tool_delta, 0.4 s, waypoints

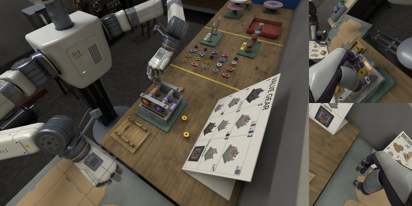R -170 520 112, 0 100 0, 83 0 -56, 24, tips 15 27 124, 23 66 126, 7 67 125, -9 40 66, -21 39 59. L -18 492 527, 0 100 0, 75 1 66, 26, tips 26 -28 123, 23 -72 126, 5 -65 124, -10 -41 59, -22 -41 53. Camera 657, -5 80 60, 100 6 0

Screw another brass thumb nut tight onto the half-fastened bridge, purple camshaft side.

R500500500500500500501t500500500i500500500m500500500l500500499 L498505486500500497505t489503501i501502499m502495501r500500506l502502505
